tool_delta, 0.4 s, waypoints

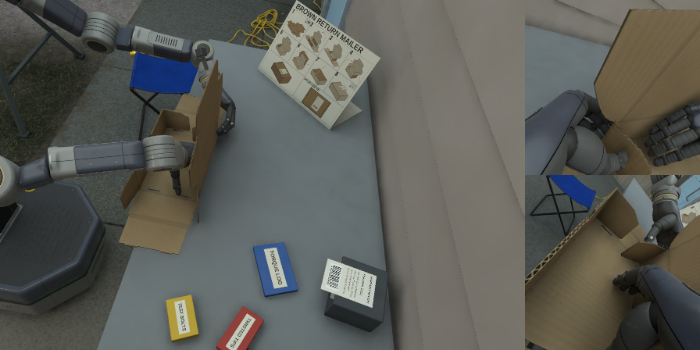R -84 829 646, 15 99 -1, 16 -2 99, 96, tips 15 -12 122, 21 106 124, 4 106 125, -12 107 122, -28 104 103. L -23 792 793, -26 48 -84, -95 0 30, 28, tips 14 -25 125, 21 -68 126, 4 -67 125, -12 -66 122, -28 -68 109. Base. Camera 1663, 12 77 62, 99 -15 0

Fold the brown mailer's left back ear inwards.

R504500513502502499492t499505501i500500500m501499500l500501500 L505494511519506490482t502487496i500510497m500502499r500505499l500503500 B500500500
